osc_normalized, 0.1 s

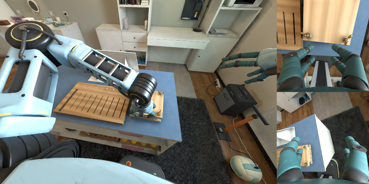R 554 -284 1092, 51 27 -82, -7 -93 -35, 112, tips 19 -66 131, 19 66 131, -19 66 131, -19 -66 131. L 342 66 923, 21 2 -98, 18 -98 2, 43, tips 19 30 131, 19 -30 131, -19 -29 131, -19 30 131. Base. Head 17 50. Camera 127 22 1330, 62 19 -76, 29 -96 0

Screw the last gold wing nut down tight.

[0.000, 0.000, 0.000, 0.000, 0.000, 0.000, -1.00, 0.000, 0.000, 0.000, 0.000, 0.000, 0.000, 0.000, 0.000, 0.000, 0.000, 0.000, 0.000, -0.019, -0.025, -0.079, 0.006, -0.016, -0.025, 0.23, 0.000, 0.000, 0.000, 0.000, 0.000, 0.000, 0.000, 0.000, 0.000, 0.000, 0.000, 0.000, 0.000, 0.000, 0.000, 0.000, 0.000]
